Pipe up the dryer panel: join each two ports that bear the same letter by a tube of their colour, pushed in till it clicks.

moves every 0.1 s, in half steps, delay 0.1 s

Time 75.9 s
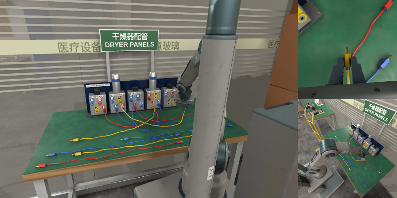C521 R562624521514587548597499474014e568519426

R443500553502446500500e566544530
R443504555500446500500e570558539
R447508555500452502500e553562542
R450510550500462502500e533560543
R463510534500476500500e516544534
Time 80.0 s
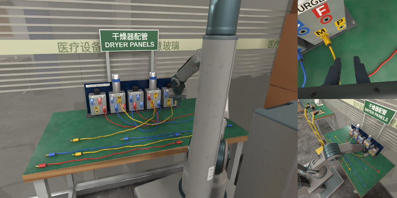C521 R553618528509586550598500482024e570521429

R556506462500554500500
R556508464498554500500
R556508464498554500500
R556510464500554500500e492500501
R556510464500554500500
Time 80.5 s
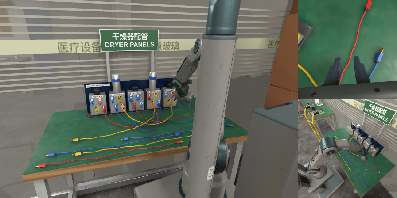C521 R570620517534586537573500432024e561517425

R557510466500552500500
R551508467500548500500
R544506470500544500500
R535506476500534500500
R525506484500524500500
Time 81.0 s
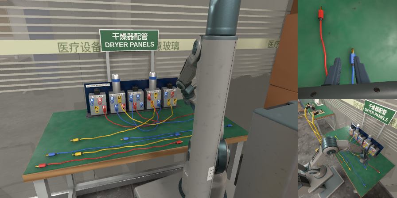C521 R582622509546586521541500409024e560518427

R514502492500514500500
hold
hold
hold
R498518500498496500500
R496536499498494502500
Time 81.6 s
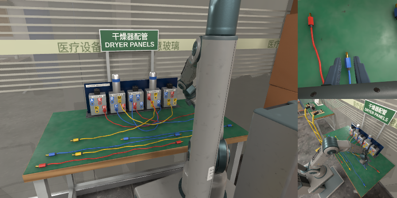C521 R585623508547586517533500406024e560519428

R496544501
R496540499500498500500
R496532499500498500500
R500524500
R500514500
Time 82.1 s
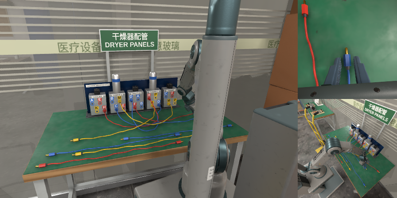C521 R584632508547587517536499407024e559522432

R500504500
hold
hold
R500500500500500500476
hold
